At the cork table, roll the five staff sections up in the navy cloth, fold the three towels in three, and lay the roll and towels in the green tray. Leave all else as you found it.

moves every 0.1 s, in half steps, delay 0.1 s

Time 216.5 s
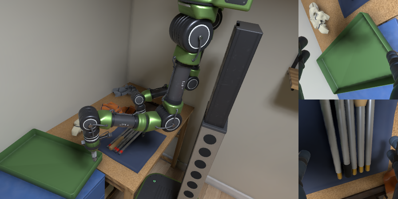C531 R501714504476596514417472549125t500428645i512571646m488570647e578630531 L450674424484578561534562429125t500572645i512430647m488430647e534630429

R503496523496500493500 L491542595499478484500
R503498523497500494500 L498546593496478484500
R503498520497500494500 L505548595494476483500
R503500520497500494500 L516548592491476483500
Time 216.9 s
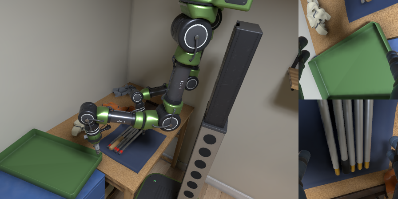C531 R501714508480597512416477549125t500428645i512571646m488570647e577630531 L448682440484580557549557434125t500572645i512430647m488430647e534630430

R504500521496502493500 L524550589490476484500
R504502521496502493500 L533552586487478485500
R504502521496500493500 L536552583486478483500
R504504521497500492500 L540552582482478485500
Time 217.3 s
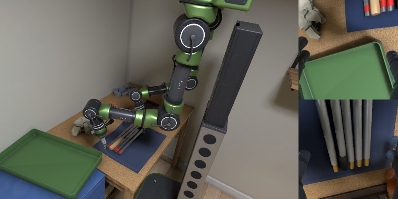C531 R501714512484598509416481550125t500428645i512571646m488570647e576630532 L452691455484586549563547438125t500572645i512430647m488430647e535630431

R504506521497500494500 L543552576479476485500
R504508521497500494500 L554552568476478487500
R506510520496500493500 L563552559474478489500
R506510520496500493500 L574548551473480490500
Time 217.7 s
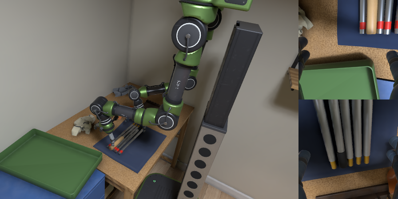C531 R502716515488599507415486550125t500428645i512571646m488570647e575630532 L459701468486593535575533442125t500572645i512430647m488430647e535630432

R506510520496500493500 L578544543470480493500
R507512521497500494500 L577540534469482494500
R506514520497500494500 L569542527469484494500
R506514517497500494500 L548548517475488492500
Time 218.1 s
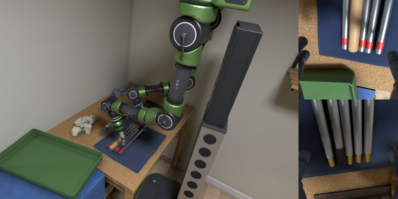C531 R503718519492600505414491551125t500428645i512571646m488570647e573630532 L472709475487598516582520447125t500572645i512430647m488430647e536630432

R504512516497500494500 L524554510482492487500
R504510513 L507550504489496486500
R503506508500500497500 L500538500493498487500
L501522499496500493500
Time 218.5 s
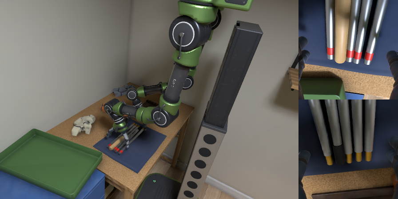C531 R503720521495600503414494551125t500428645i512571646m488570647e571630532 L476718476493600504586508449125t500572645i512430647m488430647e532630435

R503500500
R503500500500500500500
hold
hold
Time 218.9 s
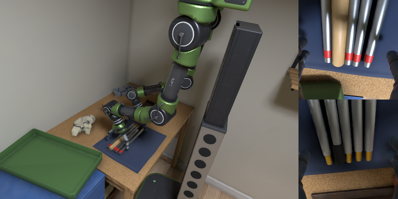C531 R504720522496600503414495551125t500428645i512571646m488570647e570630532 L477720476495600503586505449125t500572645i512430647m488430647e529630437

hold
hold
hold
L500500500
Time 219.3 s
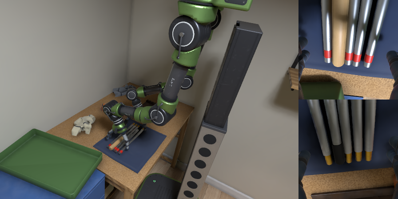C531 R503720522496600503414495551125t500428645i512571646m488570647e570630532 L476720476495600503586505449125t500572645i512430647m488430647e529630437

hold
hold
L500498500
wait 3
R501502499t500502501i500498501m500498501 L503502500t500497501i500502501m500502501
R501506499499500499500t500507502i500494502m500495502 L503508500499500499500t500487504i500510503m500510503
R501516496t500502501i500498501m500498501 L503518500t500496501i500503501m500503501
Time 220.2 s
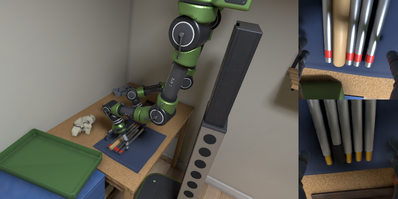C531 R503721522496600503414495551123t500429646i512570647m488569647e570630532 L476720476495600503586505449122t500570646i512431647m488431647e528630438

R501524496497500497500t500506501i500495501m500496501 L503526500499500496500t500487503i500510502m500510502
R500530494497500494500t500510502i500492501m500492501 L504532499499500496500t500504497i500498498m500498498
R500530494t500512503i500490502m500490502 L503530497497500494500t500496500i500503500m500503500
R500524494499500496500t500497499i500502499m500503499 L501524499t500507497i500495498m500495498
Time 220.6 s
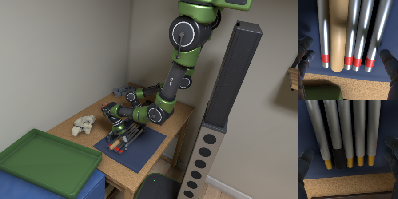C531 R503724521497600502414497551110t500436647i512564648m488564648e567629532 L477724476497600502586503449105t500561648i512438649m488438649e526629439

R503518497t500491497i500506498m500506498 L501516499
Ri500507498 L503508500
hold
hold
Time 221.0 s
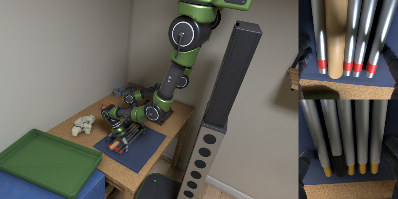C531 R503728520499600501414499551115t500433646i512565647m488566647e563629532 L476728476499600501586501449116t500567646i512434647m488434647e523629441

Li500499500m500499500
hold
hold
Rt500508500i500492500m500492500 Lt500491500i500509500m500509500
Rt500512500i500489500m500489500 Lt500488500i500512500m500512500
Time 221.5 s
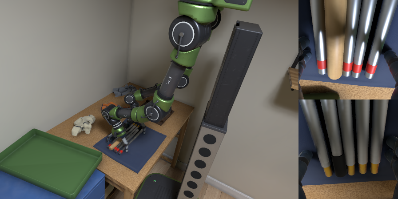C531 R503728520499600501414499551117t500432646i512566647m488566647e563629532 L477728476499600501586501449117t500567645i512433647m488433647e523629441

Rt500511500i500489500m500489500 Lt500488500i500511500m500511500
Rt500511500i500489500m500489500 Lt500488500i500511500m500511500
Rt500511500i500489500m500489500 Lt500488500i500512500m500512500
Rt500503500i500501500m500501500 Lt500499500i500501500m500501500
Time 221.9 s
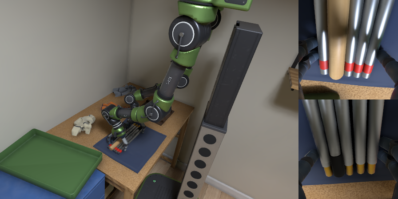C531 R503728520499600501414499551090t500446646i512553647m488553647e563629532 L477728476499600501586501449089t500553645i512447647m488446647e523629441

Rt500507500i500495500m500495500 Lt500494501i500503501m500503501
Rt500514500i500489500m500489500 Lt500487501i500508501m500508501
Rt500519499i500485500m500485500 Lt500482500i500513501m500513501
Rt500519499i500485500m500485500 Lt500481499i500515500m500515500
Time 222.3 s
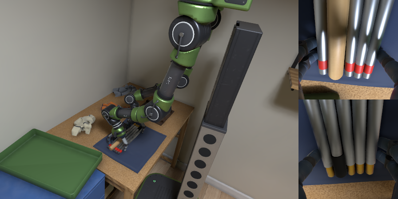C531 R503728520499600501414499551083t500450645i512550647m488550647e563629532 L477728476499600501586501449090t500553646i512446647m488445647e523629441

Rt500518499i500485500m500485500
Rt500518499i500484500
Lm500516500
Rm500485499
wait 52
R503498497
hold
hold
Lt500481499i500515500
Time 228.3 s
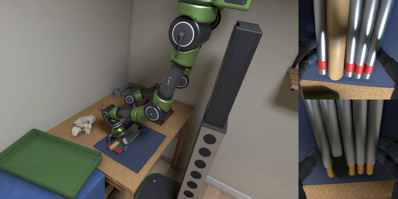C531 R503728520499600501414499551081t500451645i512550647m488549647e563629532 L477728476499600501586501449090t500552645i512446647m488445647e523629441

L503498500
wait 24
Lt500485500i500512500m500513500
Rt500516500i500487500m500487500 L503496500t500490501i500509501m500509501
R501496499t500514500i500488500m500488500 Lt500489501m500510501
Rm500489500
Rt500513500i500489500 Lt500488500
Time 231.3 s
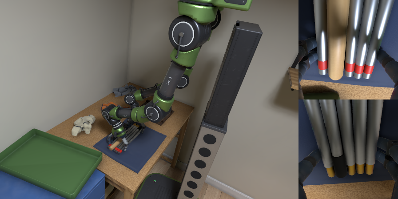C531 R503728520499600501414499551082t500451645i512550647m488549647e564629532 L477727476499600501586501449091t500553645i512446647m488445647e524629441

Rm500490500 Li500510500
Rt500512500
Ri500490500
hold
hold
Rm500491500
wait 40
R501496499 L501494499
R501494499 L501492499
R501490499 L503490500
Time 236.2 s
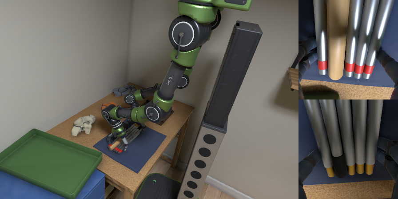C531 R503727520499600501414499551082t500450645i512550647m488549647e564629532 L477727476499600501586501449090t500553645i512446646m488445647e524629441

R503490500 L503490500
R503490500 L503490500
R501490499 L501488501
R501490499 L501490501
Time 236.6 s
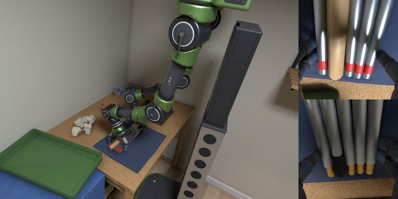C531 R503726520499600501414499551082t500450645i512550647m488549647e565629532 L477726476499600501586501449090t500553645i512446646m488445647e524629440

R501490499 L503490500
hold
L503494500
R501496499
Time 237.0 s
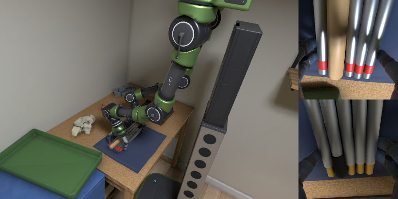C531 R503725520499600501414499551082t500450645i512550647m488549647e565629532 L477725476499600501586501449090t500553645i512446646m488445647e525629440

hold
hold
Rt500510499i500490499m500491499 Lt500489500i500510501m500510500
Rt500510499i500490499m500490499 Lt500491499i500509500m500510499
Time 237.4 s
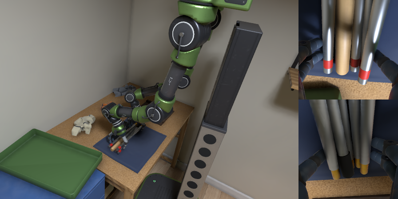C531 R503724520499600501414499551064t500461645i512542647m488542647e565629532 L477724476499600501586501449073t500543645i512454647m488453647e525629440

Rt500509498i500490499m500490499 Lt500491499i500509499m500510499
Rt500509499i500490500m500491500 L501500499t500495499i500506499m500507499
Rt500497501i500499501m500500501 Lt500496500i500506500m500506500
Rt500495502i500501501m500502501 Lt500495500i500505500m500506500
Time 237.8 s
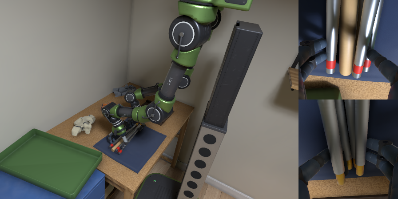C531 R503724520499600501414499551050t500466645i512535646m488534646e565629532 L477724476499600501586501449063t500539645i512459646m488458646e525629440

Rt500495501m500503500 L501500499
Rt500497500m500502500 L500498500t500494500m500504500
R501498499t500499500 Lt500495500m500504500
hold
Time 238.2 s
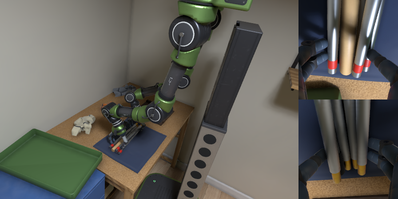C531 R503725520499600501414499551060t500460646i512537647m488537647e565629532 L477724476499600501586501449060t500538645i512461647m488460647e525629440

Rt500502500m500499500 Lt500494500i500505500m500505500
Rt500502500 Lt500502501i500502500m500502500
Rt500502500 L503500500t500504501
Rt500502500m500499500 Lt500505501
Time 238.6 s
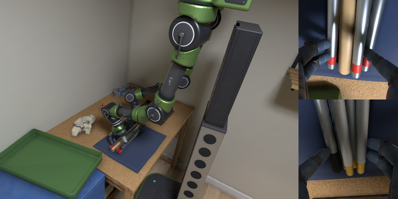C531 R503724520499600501414499551058t500461646i512537647m488537647e565629532 L477724476499600501586501449053t500534645i512464647m488464647e525629440

Ri500498499 Lt500504500
Rt500502499 Lt500503500
Rt500502499
hold
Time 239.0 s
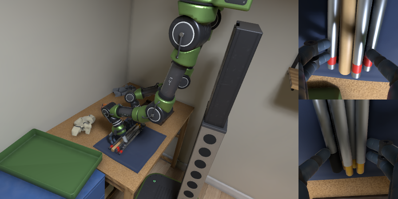C531 R503724520499600501414499551057t500462645i512536646m488536647e565629532 L477724476499600501586501449057t500538646i512464647m488464647e525629440

Rt500502500
hold
hold
Lt500499500
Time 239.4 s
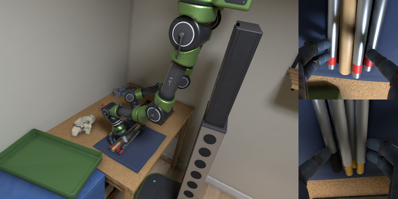C531 R503724520499600501414499551056t500463645i512536646m488536647e565629532 L477724476499600501586501449057t500539646i512464647m488464647e525629440

hold
hold
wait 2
Lt500499500
Rt500498501i500502501m500502500 Lt500502500i500497500m500497500
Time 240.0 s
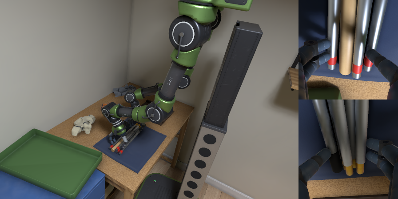C531 R503724520499600501414499551055t500463645i512536646m488536647e565629532 L477724476499600501586501449057t500538645i512464647m488464647e525629440

Rt500488501i500512501m500510500 Lt500512500i500488500m500489500
Rt500481500i500517500m500515500 Lt500523499i500480500m500481500
Rt500482499i500512500m500512500 Lt500525498i500482500m500482500
Rt500492499i500506499 Lt500520498
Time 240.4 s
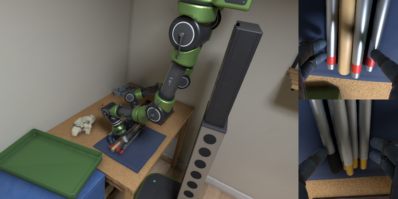C531 R503724520499600501414499551075t500453646i512545647m488544647e565629532 L477724476499600501586501449078t500549646i512454647m488454647e525629440

Rt500500499 Lt500504500
Rt500503500 Lt500495501
Rt500503500
Lt500495501
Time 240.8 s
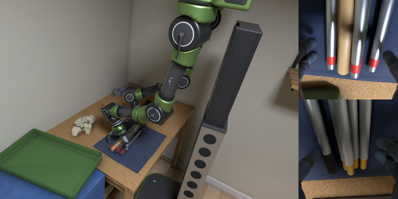C531 R503724520499600501414499551087t500447645i512551646m488551647e565629532 L477724476499600501586501449101t500561645i512443647m488443647e525629440

hold
hold
hold
hold
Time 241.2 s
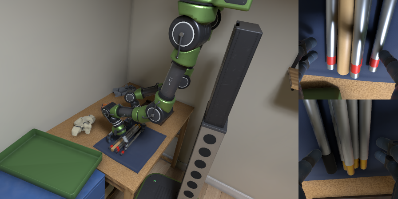C531 R503724520499600501414499551086t500448645i512551646m488551647e565629532 L477724476499600501586501449098t500558646i512443647m488443647e525629440

R503498500
R506496497 L506498497
R510496496500500503500 L508500494
R513494493501500504500 L513500493499500499500
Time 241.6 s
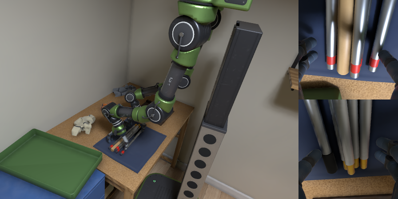C531 R504724520499600501414499551086t500448645i512551646m488551647e566629532 L477724476499600501586501449098t500558646i512443647m488443647e525629440

R511498494 L508504494
R507502496501500504500 L506508497
R504510499 L503514500
R501514499 L501516499
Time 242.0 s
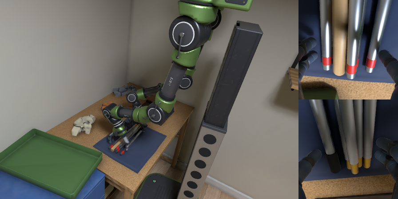C531 R505724519497600502414496551086t500448645i512551646m488551647e569630532 L478725475500600500586500449098t500558646i512443647m488443647e526629439

R500514500 L500516500
R500512500 L501512499
hold
R503502500 L503502500
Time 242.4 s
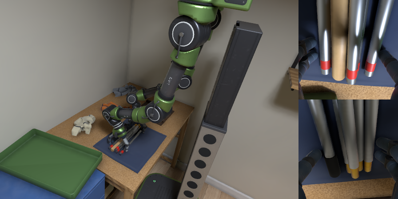C531 R505727519497600502414496551086t500448645i512551646m488551647e568629532 L478728475500600500586500449098t500558646i512443647m488443647e524629440

hold
R503500500
hold
hold
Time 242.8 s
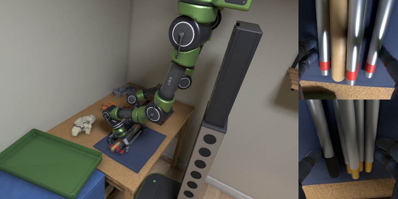C531 R505727519497600502414496551086t500448645i512551646m488551647e568629532 L478728475500600500586500449098t500558646i512443647m488443647e524629441

hold
Rt500505500i500495500m500497499 Lt500496500i500504500m500503500
Rt500512500i500488500m500489499 Lt500489500i500512500m500511500
Rt500501500i500499500m500500499 Lt500489500m500511500
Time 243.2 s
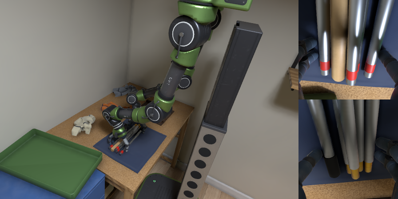C531 R505727519497600502414496551077t500453645i512547646m488547646e568629532 L478728475500600500586500449090t500554646i512447647m488447647e524629441

Rt500503500i500497500m500498500 Lt500489500i500512500m500511500
Rt500509500i500493500m500494501 Lt500498500i500502500m500502500
Rt500513499i500489500m500490500 Lt500493500i500505500m500505500
Rm500491500 Lt500489499i500508499m500508499
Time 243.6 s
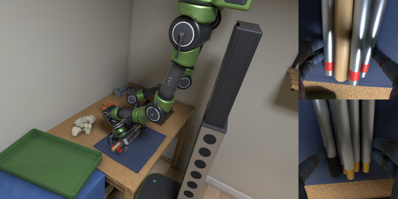C531 R505727519497600502414496551067t500458645i512543647m488543647e568629532 L478728475500600500586500449076t500547646i512454647m488454647e524629441

Rt500510499i500489499m500491499 Lt500488499i500510499
Rm500491499
Rt500499501i500497500m500498500 Lt500489499m500509500
Ri500497500m500498500
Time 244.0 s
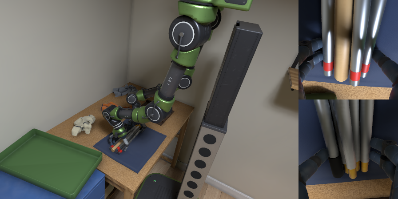C531 R505727519496600502414496551063t500460645i512541647m488540646e568629532 L478728475500600500586500449074t500545645i512455646m488454646e524629441

hold
Rt500502500i500495500m500496500
Ri500498500m500499500 Lt500492500i500508500m500508500
Ri500499500
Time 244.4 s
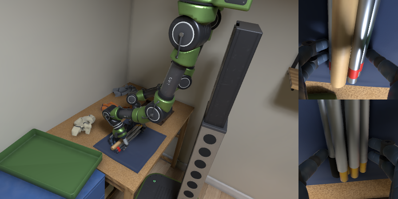C531 R505727519497600502414496551062t500459646i512539647m488539646e568629532 L478728475500600500586500449056t500536645i512463646m488462646e524629441

Ri500501500 Lt500497500
Lt500498500i500504500m500503500
hold
Lt500499500i500503500
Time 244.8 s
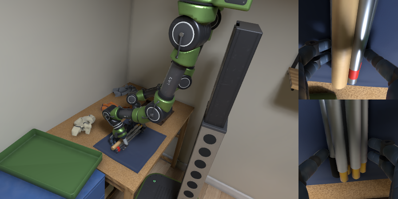C531 R505727519497600502414496551062t500459646i512539647m488539646e568629532 L478728475500600500586500449049t500533645i512467646m488467647e524629441

Li500502500m500501500
hold
hold
hold
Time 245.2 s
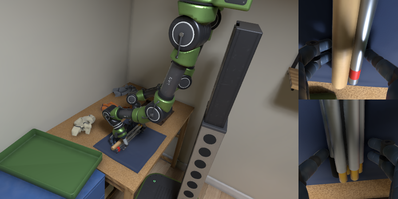C531 R505727519497600502414496551062t500459646i512539647m488539646e568629532 L478728475500600500586500449049t500533645i512467646m488467647e524629441

Lt500500501
hold
hold
Lt500499500
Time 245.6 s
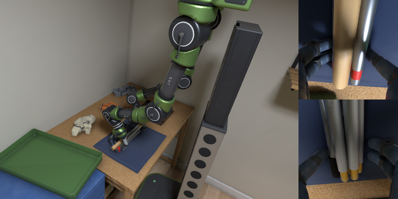C531 R505727519497600502414496551062t500459646i512539647m488539646e568629532 L478728475500600500586500449049t500534646i512468646m488467647e524629441

hold
hold
hold
hold
Rt500494500i500506500m500507500 Lt500501500i500500501m500499500
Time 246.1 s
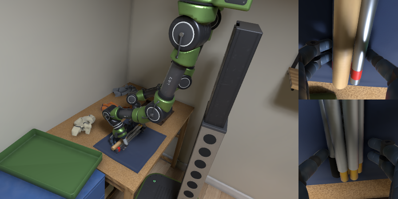C531 R505727519497600502414496551062t500459646i512539647m488539646e568629532 L478728475500600500586500449049t500533646i512468646m488467647e524629441

Lt500506500i500495500m500495500
Ri500505500 Lt500511500i500489500m500490500
Lt500512500i500488500m500489500
hold
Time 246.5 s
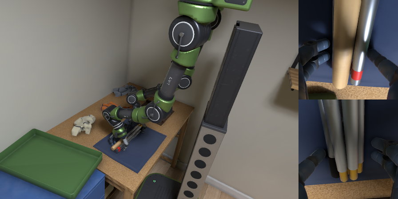C531 R505727519497600502414496551074t500454646i512545647m488545646e568629532 L478728475500600500586500449067t500543646i512459647m488459647e524629441

Ri500501500
hold
hold
hold
